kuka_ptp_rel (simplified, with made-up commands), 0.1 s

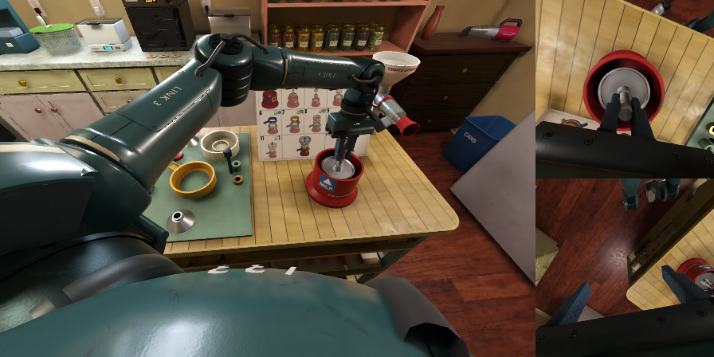R joints 143 56 -114 117 -55 97 -123, 345 -234 363, 0 0 -100, 0 100 0, 110. L joints 96 12 -107 55 -70 81 -98, 575 78 148, -8 -7 -99, -66 75 0, 17. Torso joints 441. Base. Head 31 48. Camera 97 40 527, 58 34 -74, 51 -86 0

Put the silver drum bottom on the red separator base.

L: PTP_REL {A1 0.03, A2 -0.01, A3 0.02, A4 -0.03, A5 0.02, A6 0.06, A7 -0.02}
L: GRIP(29.4)
